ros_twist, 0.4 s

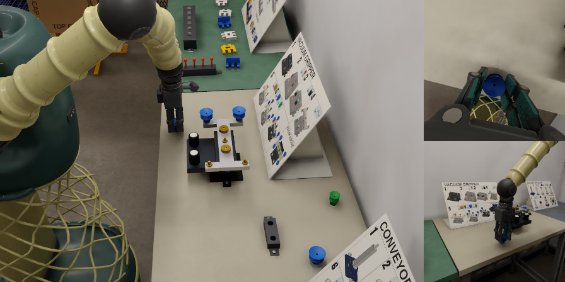R 489 128 46, 0 0 -100, 11 -99 0, 38. Camera 728 -1095 1017, -7 76 -65, 100 7 -3

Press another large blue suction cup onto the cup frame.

twist: {linear: {x: 0.063, y: -0.134, z: 0.166}, angular: {x: 0.00, y: 0.00, z: 0.00}}
gripper: {position: 0.028}
